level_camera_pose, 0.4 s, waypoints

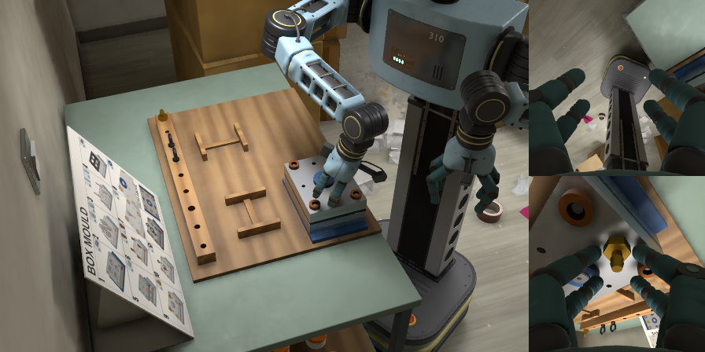R 108 926 940, -27 95 14, -43 0 -90, 29, tips 18 -22 131, 19 23 131, -19 23 131, -19 -23 131. L 330 791 783, 0 100 1, -94 0 34, 61, tips 19 39 131, 19 -39 131, -19 -38 131, -19 38 131. Base. Camera 1037, -2 68 73, 100 4 0
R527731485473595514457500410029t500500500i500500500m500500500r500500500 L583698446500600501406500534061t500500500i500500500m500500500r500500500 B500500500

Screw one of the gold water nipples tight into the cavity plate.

R527732483470595497509500400026t500501500i500499500m500495500r500506500
